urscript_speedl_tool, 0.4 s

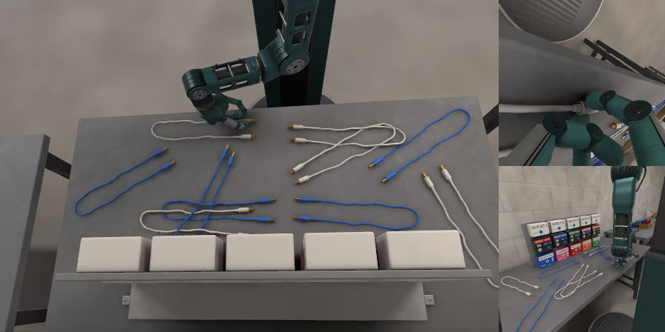R -140 1029 511, 64 77 -1, 77 -64 -1, 22, tips 0 29 107, 12 7 153, -12 7 152. Base. Camera 1799, -11 94 32, 99 11 0

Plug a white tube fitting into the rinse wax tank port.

speedl(in_tool([0.000, 0.035, -0.043, 0.00, 0.00, 0.00]), a=5)
rq_move(243)
set_thumb([0.000, 0.000, 0.000])
set_index([0.000, 0.000, 0.000])
set_middle([0.000, 0.000, 0.000])
set_base([0.000, 0.000, 0.000])
